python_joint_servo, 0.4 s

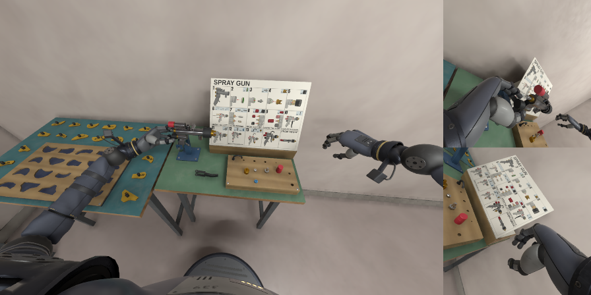R joints 52 85 -62 111 85 -24 -18, 545 -361 973, 41 1 -91, 72 61 33, 30, tips 15 24 125, 24 69 126, 6 69 125, -10 40 66, -22 39 59. L joints 6 49 -8 94 139 -43 0, 529 252 990, 3 -100 0, -100 -3 -5, 26, tips 15 -26 124, 24 -67 126, 6 -68 125, -9 -40 65, -22 -40 58. Torso joints 685. Base. Camera 127 10 1395, 67 8 -74, 12 -99 0
right.servo_j([0.911, 1.483, -1.083, 1.931, 1.483, -0.413, -0.316])
right.gripper.move(0.030)
right.move_thumb(0.015, 0.024, 0.125)
right.move_index(0.024, 0.069, 0.126)
right.move_middle(0.006, 0.069, 0.125)
right.move_ring(-0.010, 0.040, 0.066)
right.move_little(-0.022, 0.039, 0.059)
left.servo_j([0.097, 0.856, -0.136, 1.643, 2.431, -0.751, -0.007])
left.gripper.move(0.026)
left.move_thumb(0.015, -0.026, 0.124)
left.move_index(0.024, -0.067, 0.126)
left.move_middle(0.006, -0.068, 0.125)
left.move_ring(-0.009, -0.040, 0.065)
left.move_little(-0.022, -0.040, 0.058)
torso.move(0.685)
base.move(0.000, 0.000, 0.000)

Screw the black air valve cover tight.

right.servo_j([0.913, 1.484, -1.082, 1.935, 1.479, -0.417, -0.311])
right.move_index(0.023, 0.070, 0.126)
right.move_little(-0.021, 0.039, 0.060)
left.servo_j([0.509, 1.231, -0.668, 1.713, 2.278, -0.763, 1.042])
left.gripper.move(0.016)
left.move_thumb(0.015, -0.030, 0.124)
left.move_index(0.024, -0.063, 0.125)
left.move_middle(0.006, -0.060, 0.125)
left.move_ring(-0.009, -0.040, 0.066)
left.move_little(-0.021, -0.039, 0.060)
torso.move(0.684)
